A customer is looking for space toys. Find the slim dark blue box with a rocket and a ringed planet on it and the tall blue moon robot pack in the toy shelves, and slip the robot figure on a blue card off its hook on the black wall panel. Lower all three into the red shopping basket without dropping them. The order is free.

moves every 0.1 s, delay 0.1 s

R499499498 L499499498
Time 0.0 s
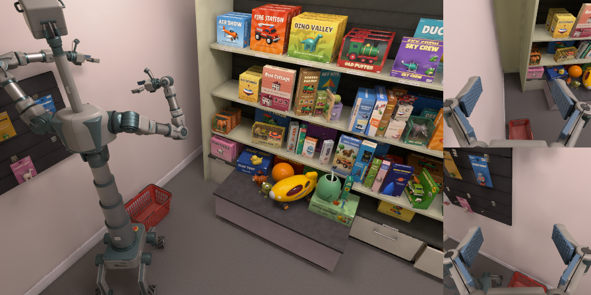C535 R361672655403521513511492599096e429732616 L292640694559534573577502436096e211617590

B499498501
B497492504
R500498498 L500498498 B495483509
B493474513
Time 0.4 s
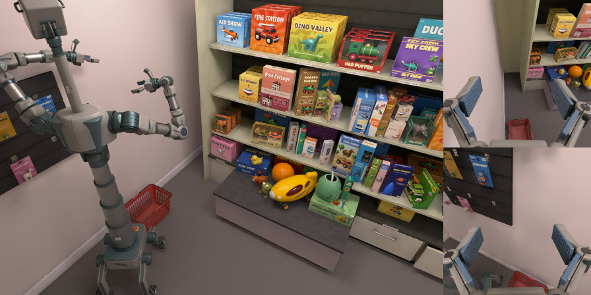C535 R361672655403521512511492599096e430732616 L291641693559534573578501437096e212617589

B490465517
B488458520
B486452524
B485447527
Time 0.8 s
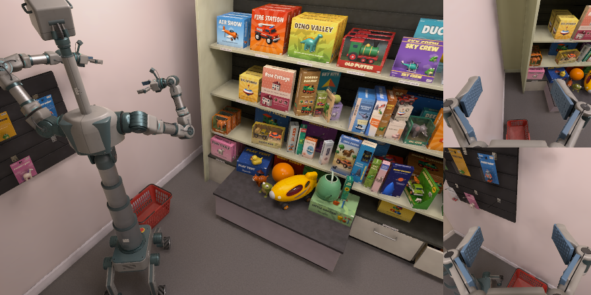C535 R372672653402521507505492600096e442733617 L301640687555534576581501441096e227616581

B483443529
B483440530
B482437532
B482435533
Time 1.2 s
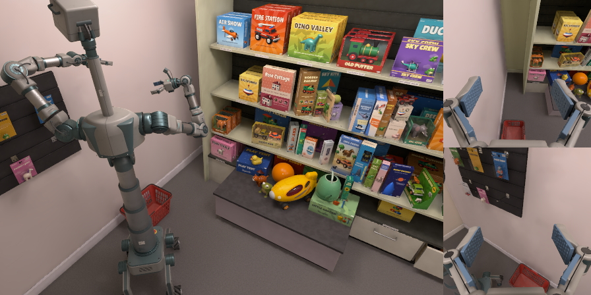C535 R391672651402521498496492600096e462732622 L317640679548534581586502449096e251616567

B481434533
B482434533
B482436532
B483439531
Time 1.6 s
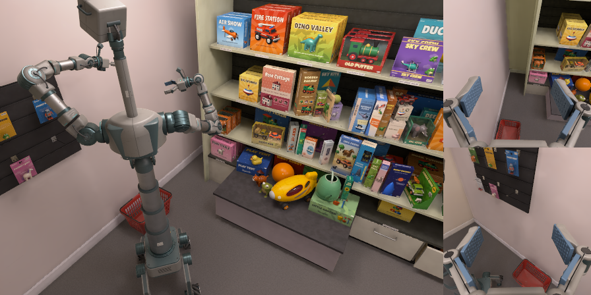C535 R411672651403521488486492599096e484732631 L334640672539534585591502458096e279617553

B484443529
B485448526
B486454523
B489461520
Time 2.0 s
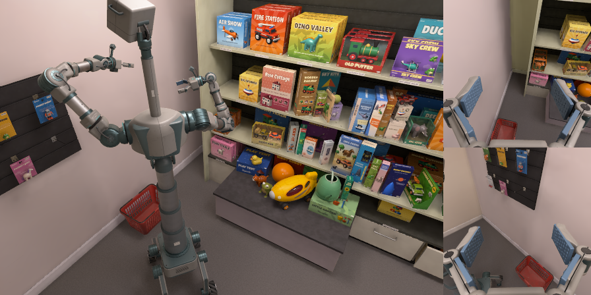C535 R429672654404520480478492597096e503732639 L351640668531535588594502466096e305617544

B491468516
B493476512
B495485507
B498493503
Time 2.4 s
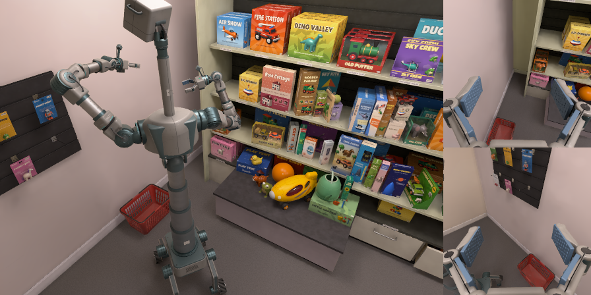C535 R438672655405520475473492596096e513732645 L359640666527535590595502470096e319618539

hold
hold
hold
hold
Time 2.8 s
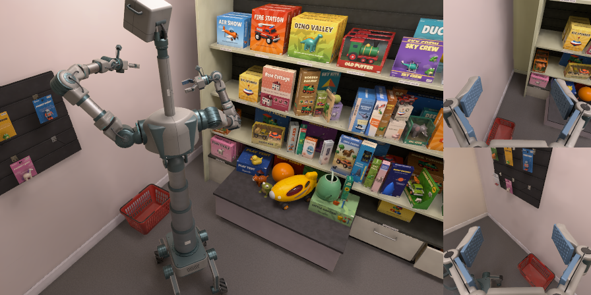C535 R437672655405521475473492596096e514732646 L358640665527534590595501470096e321618538

hold
hold
hold
hold
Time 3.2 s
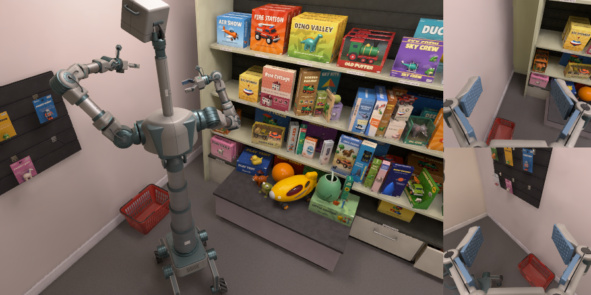C535 R437672655405521475473492596096e515732645 L359640665527534590595502470096e323617539

hold
L492502496501501499500
L484505492e476520499
L472511489503502497500e460537496
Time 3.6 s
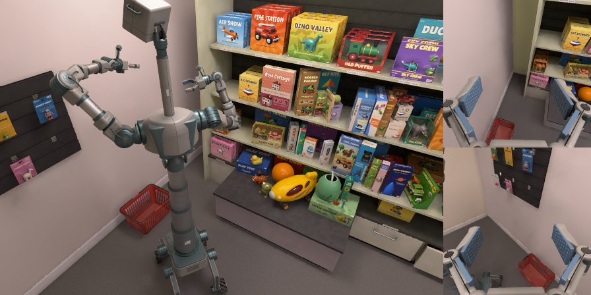C535 R438672656405520475473492596096e515732646 L358641665528534590595501470096e321618539

L462518487504504495500e449554494
L457522485505504495500e448566492
L458524485506503495500e456569490
L460524485508502495500e468564486
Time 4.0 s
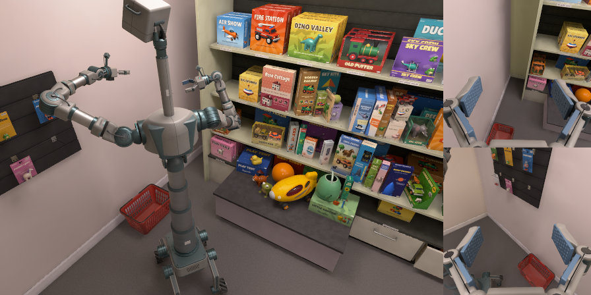C535 R437672655405521475473492596096e515732646 L341649660534526590594498465096e302640535

L463524484509501495500
L465523482510499495500
L465521482511496495500
L464520482511493496500
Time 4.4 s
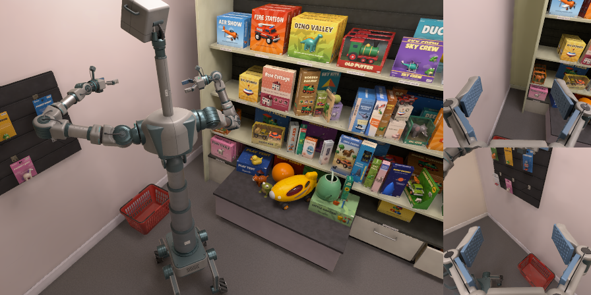C535 R437672655405521475473492596096e515732645 L324661653535510593594495465096e291665526

R502499499 L463518483510491497500
L462516482509489497500
L464514482508487498500
L475509487505490499500
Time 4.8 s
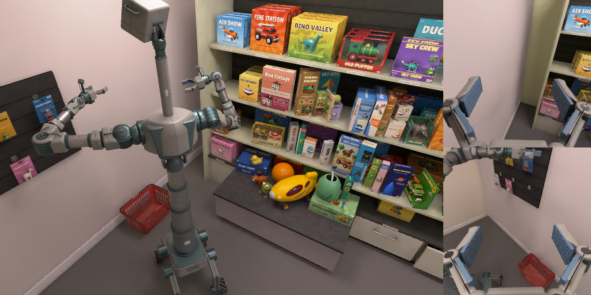C535 R437672655405521475473492596096e515732645 L306669645520495598598495480096e291681514

L488504492502494499500
L493502495502496500500
L493501496501496500500
L492501495501496500500
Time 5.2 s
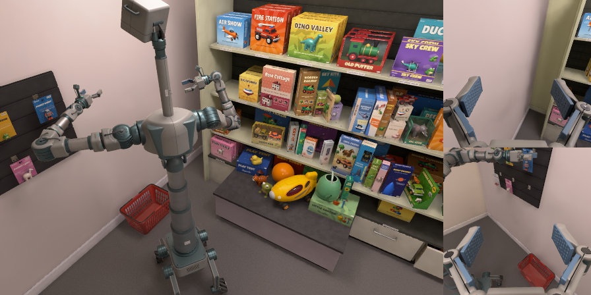C535 R437672655405521475473492596096e515732645 L299672642511490599599495489096e292685508

L492502494501495500500
L492502494501495499500e502503496
L488503492501493499500e503506494
Re499501501 L477507486501488500500e504514490
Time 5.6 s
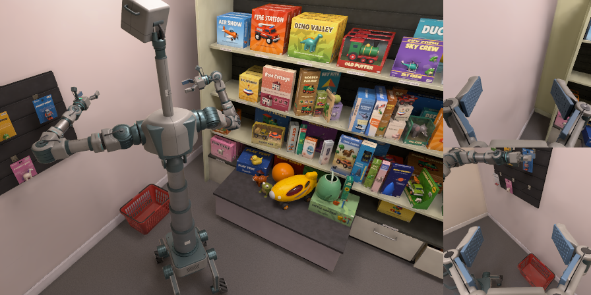C535 R437672655405521475473492596096e515732645 L294674639504488599600494496096e293686506

L470510481500485500500
L468510478499483500500
L469511478498483500500
L471507478498483500500
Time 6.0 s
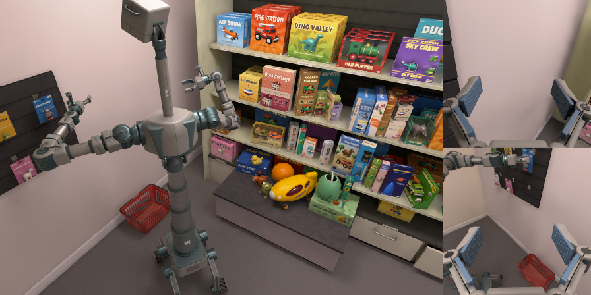C535 R437672655405521475473492596096e515732646 L280680631481489598598494519096e296692499

L473506479498483499500e506507489
L475505479497483499500
L476504479496484499500
L478505479495484499500
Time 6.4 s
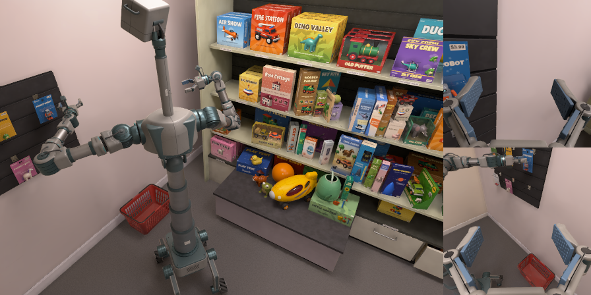C535 R437672655405521475473492596096e515732645 L268683622457494590590494543096e299695494

L481502481495484499500
L484502481495484498500
L486501482495484497500
L489500482494484497500
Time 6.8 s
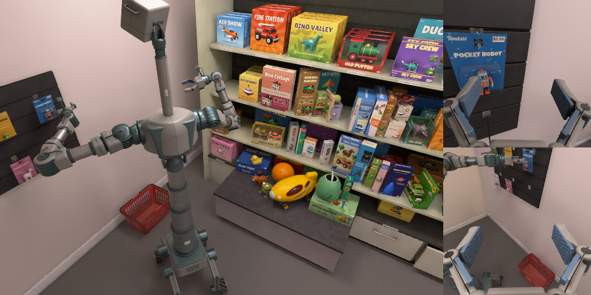C535 R437672655405521475473492596096e515732645 L259686613437502577577496563096e300694492

L492500483493484496500
L495498484494484496500
L498498486495486496500
L500498491496490497500
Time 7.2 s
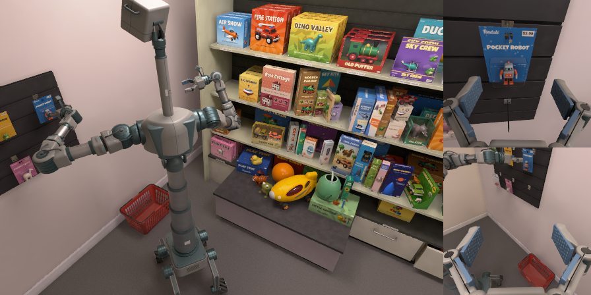C535 R437672655405521475473492596096e515732645 L255686606421513560560499580096e299692494

L501498494498493498500
L502498497499497499500
hold
hold
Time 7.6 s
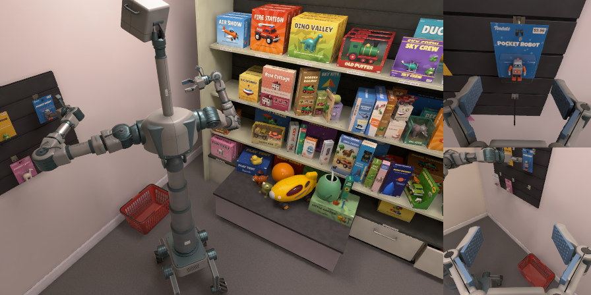C535 R437672655405521475473492596096e515732645 L255686604417517553554500584096e297690496

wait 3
L503497500
L503496499
hold
L502498499
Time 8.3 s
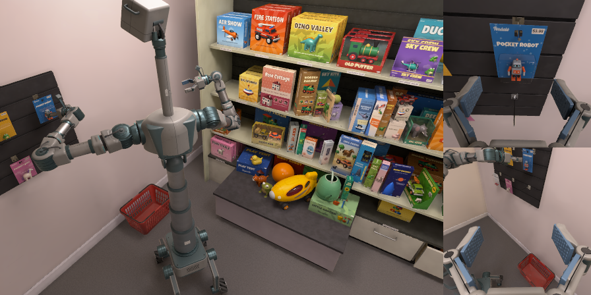C535 R437672655405521475473492596096e515732645 L256686604417517553554500584096e297690497

hold
hold
L498502502
L493509505
L485519510
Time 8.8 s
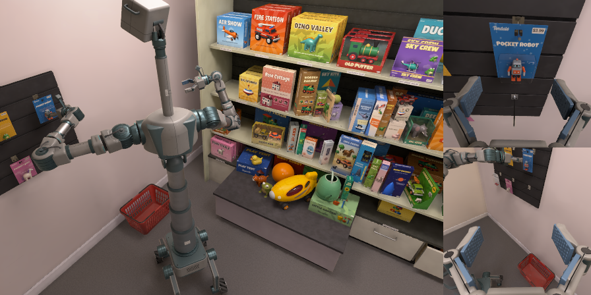C535 R437672655405521475473492596096e515732645 L254687605417517553554500584096e297690497

L478527515
L475530517
L475529516500501500500
L480520513
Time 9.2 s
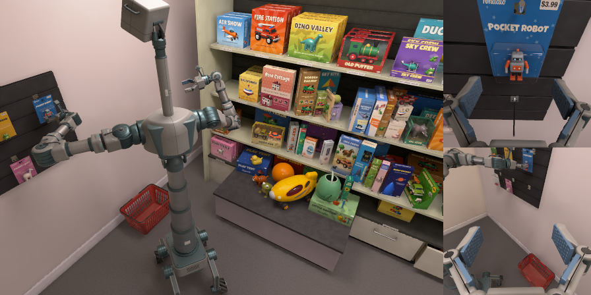C535 R437672655405521475473492596096e515732645 L244699612417517553554500584096e295688502

L484510510
L487503509
L489501508
L490500508
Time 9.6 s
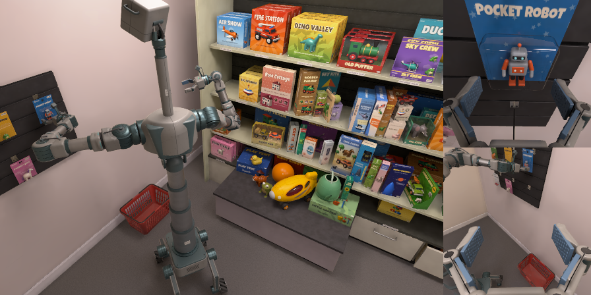C535 R437672655405521475473492596096e515732645 L236704617417517553554500584096e292686508

L490500507
L492499505
L495498503
L499498501
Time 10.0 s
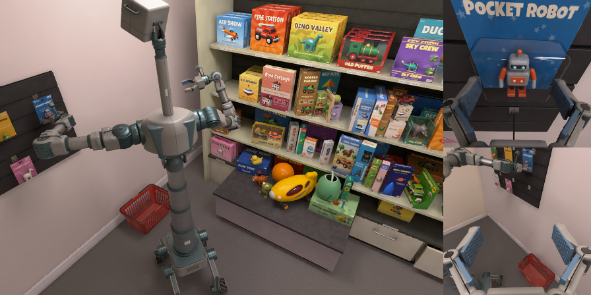C535 R437672655405521475473492596096e515732645 L231705620417517553554500584096e291685512

hold
hold
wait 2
L501498500500500500489
hold
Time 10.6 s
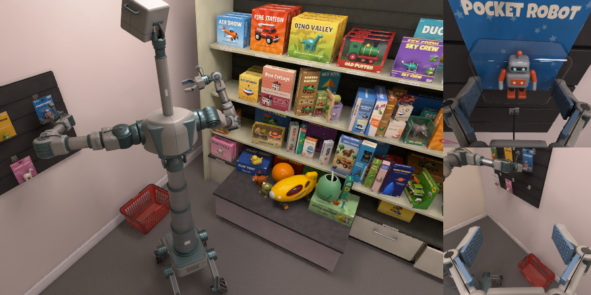C535 R437672655405521475473492596096e515732645 L231705620417517553554500584096e291685513

L502497499
hold
hold
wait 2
R500496501498500503500 L503497499
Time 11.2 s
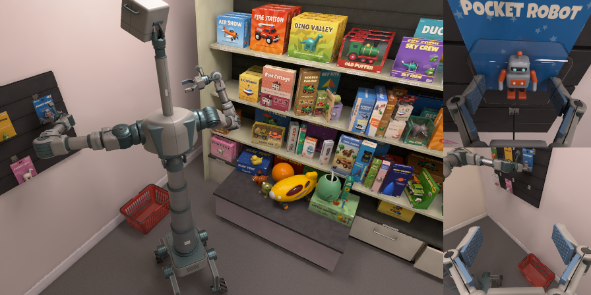C535 R437672655405521475473492596096e515732645 L231705620417517553554500584087e291685513

R497493503495499506500 L505496498
R493490504492498509500 L508495495
R490487506489498511500 L511495493
R489487508488498513500 L515496490
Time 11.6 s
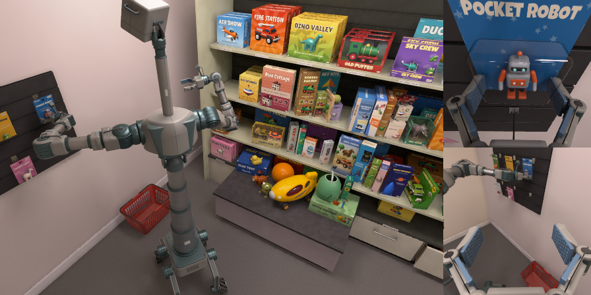C535 R435669656405511472472497596096e511734645 L232705619417517553554500584087e291685511

R490487510488499514500 L517496489
R492488511488499513500 L518496489
R492488513488499513500 L518495488
R493489515488500513500 L520494487e505506489
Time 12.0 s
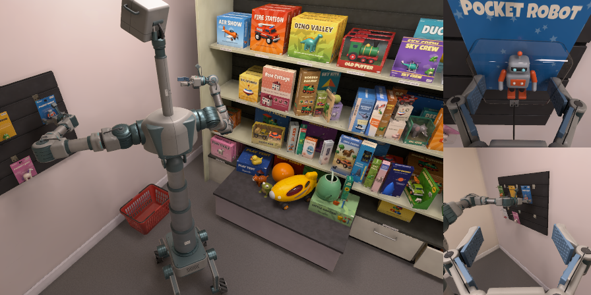C535 R430664661405488470469509595096e502740644 L239704615417517553554500584087e293687506

R493489517488500513500 L523494486e506508487
R494490517488501513500 L528495482e508509485
R494490518487501513500 L533496480e508508484
R495492519487501513500 L532502483499500499500e507507486
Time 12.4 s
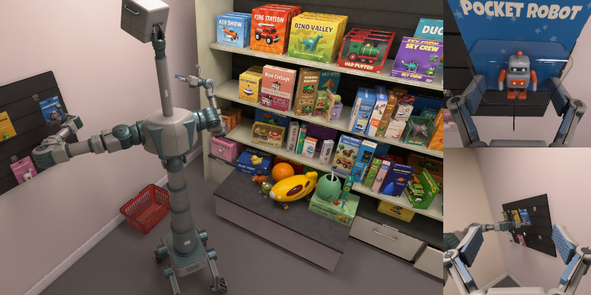C535 R426660669410464474466520592096e492746642 L249702609417518553554500584087e296690499

R495493521487502513500 L527511488498501497500
R496494523487503512500 L520521497497503496500
R495496525487503512500 L515531504495504495500
R496496525487503512500 L513535508495504494500
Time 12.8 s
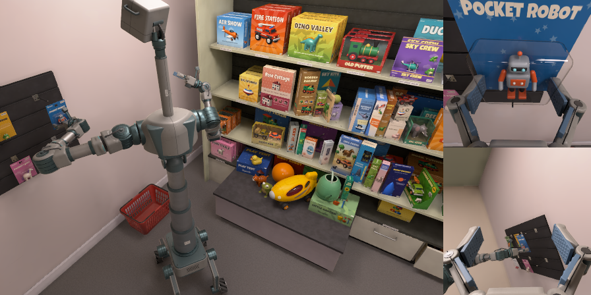C535 R423657678419444485463531588096e482750639 L260708604419522554556500583087e298693494

R496497525487504512500 L512535508495504493500
R497498526486505512500e472506490 L513535508494504493500
R498498525487505512500 L513534507494504494500
R499499526487505511500 L513534506495504494500
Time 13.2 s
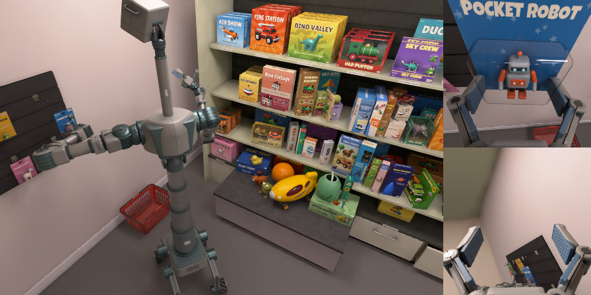C535 R420657690430429502460541582096e471753635 L265724608425534557561501579087e296691498

R499501527487506511500 L513534507495504493500
R500502527487507511500 L514534507495504493500
R500502527487508510500 L514535507494504494500
R501501526488509509500 L513534507494504494500
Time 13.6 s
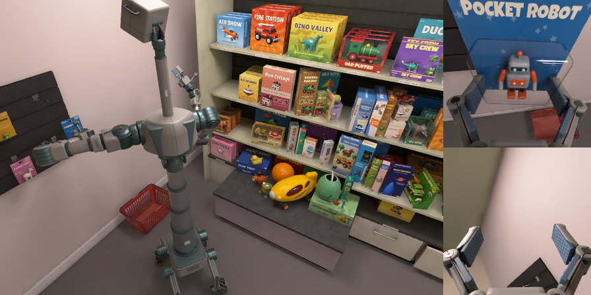C535 R419658702444420522459550577096e461754631 L270740611432545558565501576087e294690504

R501502526488509509500 L513534507495504493500
R503501525488509509500 L513534506495504494500
R504500524488511508500 L513534505495504494500
R505498522489512507500 L514531500495505495500
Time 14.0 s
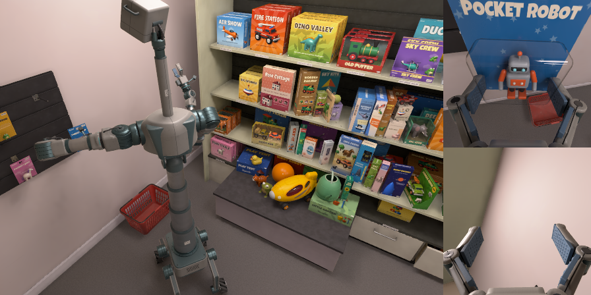C535 R419659714459420543462558572096e452752629 L275756614440556558570501572087e291689513

R506497521489512506500 L516529492495505495500
R508496518489513505500 L517526484496505496500
R509498515490513504500 L518523479497505498500
R508511513490512501500e519503508 L519523476497506498500
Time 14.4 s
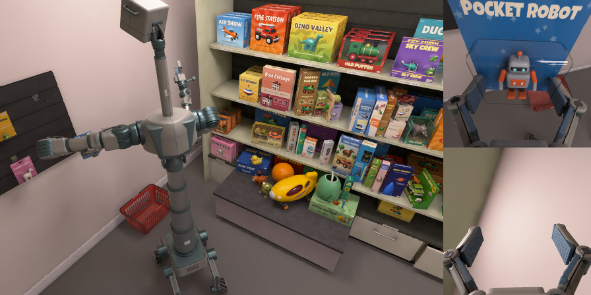C535 R420659724476426562469567568096e447749629 L281770612449564557575500567087e290691516

R506528512488510498500e532509506 L519524475496506498500e503507490
R504541511487507495500e530511500 L519523477496505498500
R501545510487505493500e526511497 L518524476496505498500
R496541508488503491500e532507503 L517524476497505498500
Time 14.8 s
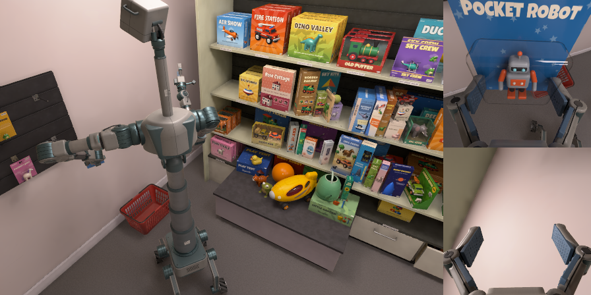C535 R422670730485438577480578559096e458753631 L288781601455568558580502560087e291693512

R492535505488500489500e539501510 L517524476497505498500
R490531504488497488500 L518523477497506498500
R489529503487496487500 L518524477496506498500
R489527503487496487500 L518524476496505498500
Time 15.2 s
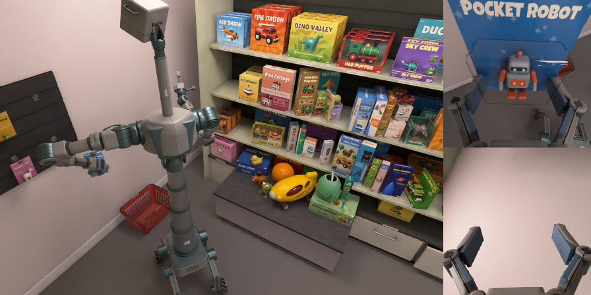C535 R418687733477456587494590544096e474754634 L296793591462572558585502553087e292695511

R489527503488495487500 L518524476497505498500e501509501
R489528503488495487500 L517524476497505498500e501510502
R489527502487495487500 L517524476496505498500e501510503
R489527502487496487500 L517523477496505498500
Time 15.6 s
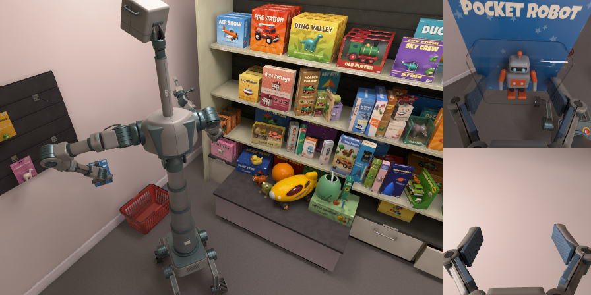C535 R412700735465478591511596527096e487748640 L303804581469576557589502546087e292698511

R491526502488496486500 L518524476497505498500
R494521500490497485500 L517524476497505498500
R498515499492498485500 L518523477496506498500
R503511498493498484500 L518524476496506498500
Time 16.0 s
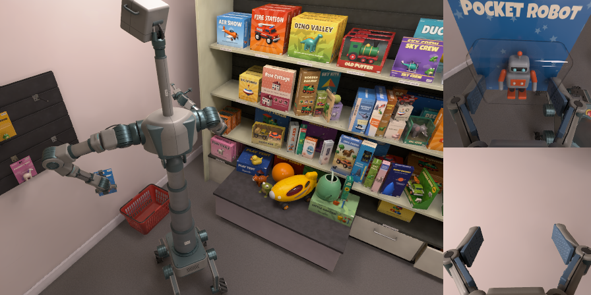C535 R407711735458503591530595511096e493741646 L310815571475580555592501539087e293704514

R508508497494498484500 L518524475496505498500
R510506496495498483500 L518523476496505499500e504518503
R510505496496498483500 L516522478497505499500e505517499
R511503495497498483500 L514518481498504498500
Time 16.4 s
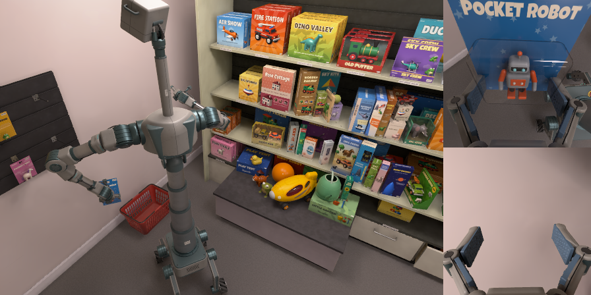C535 R409716734459521589553585504096e498733651 L318827561482583552595501531087e294711516

R513502495497498484500 L509511487498503499500
R514501494496497483500 L505505493
R515500494497496483500
R516499493497495483500
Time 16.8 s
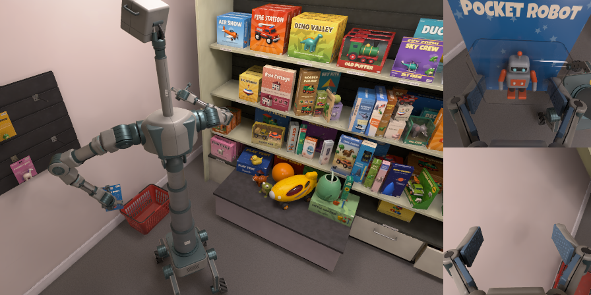C535 R414718732463535586573569503096e503725654 L322833555486585551596500526087e295715516

R516498493497495484500
R517496493498495484500
R519496492498495484500
R520496491498495483500
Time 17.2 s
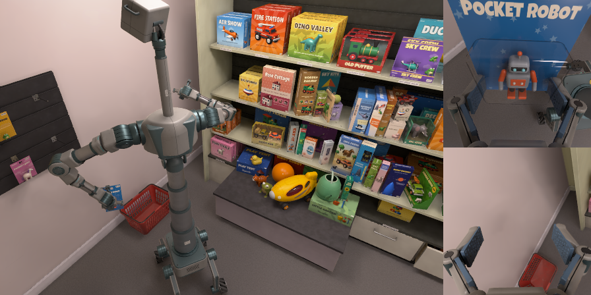C535 R420717729468547582587548507096e508718656 L322833555486585551596500526087e295715516

R520495491498495483500
R521494491498494484500
R522494491498493484500
R522493490498493484500
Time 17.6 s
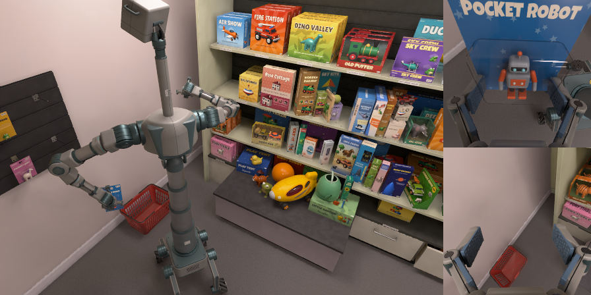C535 R429716726474556578596525514096e514711657 L322833555486585551596500526087e295715516

R520491490498493485500
R516493491499495488500
R511495494499496491500
R507497497
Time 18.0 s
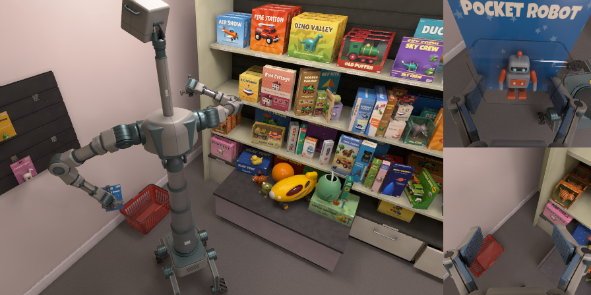C535 R436713722479563575597504523096e519705656 L322833555486585551596500527087e295715516

hold
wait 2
R501498499
hold
R502497499 L501499499
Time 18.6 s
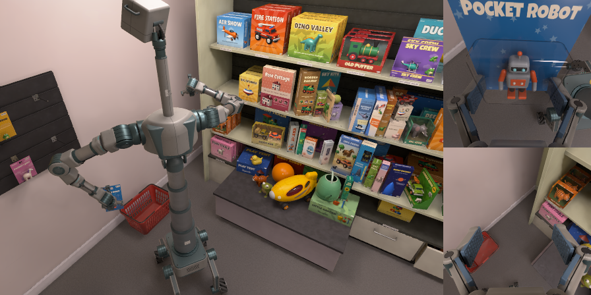C535 R438713721481564574597500525096e520704656 L322833555486585551596500526087e295715516

R503497499
hold
hold
hold
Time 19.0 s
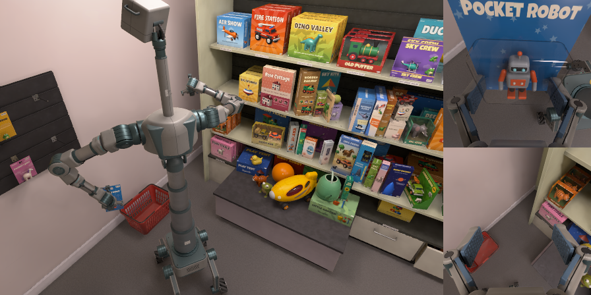C535 R438712721481564574597500525096e520704656 L322833555486585551596500527087e295715516

B502500496
B508501488
L500499500 B515503477
B522505467
